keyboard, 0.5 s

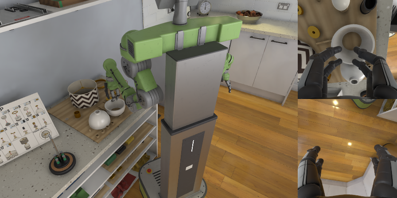R 534 929 1327, 0 100 0, -94 0 34, 126, tips 18 -74 147, 18 74 147, -18 74 147, -18 -74 147. L -272 849 1126, -6 100 0, 65 4 -76, 26, tips 18 21 147, 18 -21 147, -18 -21 147, -18 21 147. Base. Camera 1734, -2 61 79, 100 3 0

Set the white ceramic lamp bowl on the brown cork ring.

L> d4 f12 w34 e24 l2
